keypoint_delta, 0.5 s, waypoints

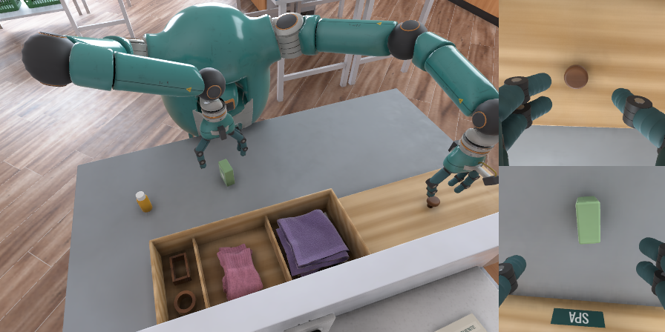R -109 634 590, 1 100 -2, 90 0 44, 100, tips 0 -59 146, 12 58 147, -12 58 147. L 462 656 471, 0 100 0, -96 0 -28, 53, tips 0 36 146, 12 -35 147, -12 -35 146. Base. Camera 767, -4 75 65, 100 5 0

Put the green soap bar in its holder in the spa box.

R497527517496500500503499506t500500499i500500500m500500500 L500500500496500498504500501t500500500i500500500m500499500 B500500500
